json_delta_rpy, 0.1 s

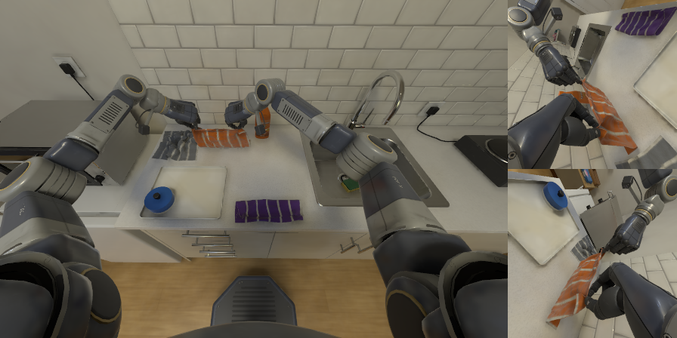R 668 67 1108, 47 0 -88, 1 100 0, 0, tips 15 39 123, 17 54 125, 7 45 63, -10 43 57, -22 42 52. L 669 241 1108, 47 0 -88, 1 100 0, 0, tips 15 -39 126, 17 -52 126, 6 -45 64, -10 -42 57, -22 -42 51. Base. Head 0 52. Camera 111 2 1539, 62 0 -79, 0 -100 0

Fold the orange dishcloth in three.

{"right": {"position": {"x": 1.3, "y": -2.9, "z": 12.0}, "rotation": {"roll": -0.1, "pitch": -0.8, "yaw": -0.1}}, "left": {"position": {"x": 1.0, "y": -3.3, "z": 12.9}, "rotation": {"roll": 0.1, "pitch": -0.7, "yaw": 0.0}}}
